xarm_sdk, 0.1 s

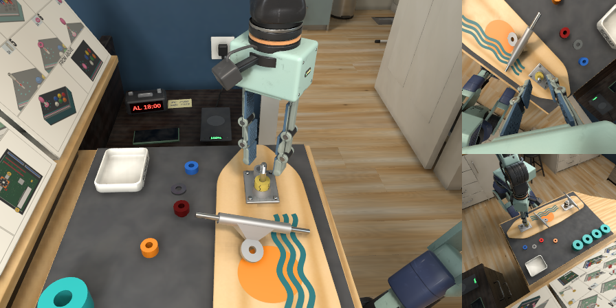R 414 -238 108, 0 0 -100, 65 -76 0, 39. Base. Camera 603 149 466, -25 -73 -64, -95 32 0
arm.set_servo_cartesian([414.5, -238.3, 108.2, -179.9, -0.2, 40.8])
arm.set_gripper_position(238)
base.move(0.0, 0.0, 0.0)

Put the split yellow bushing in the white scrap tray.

arm.set_servo_cartesian([414.5, -238.3, 91.2, -179.9, -0.2, 40.6])
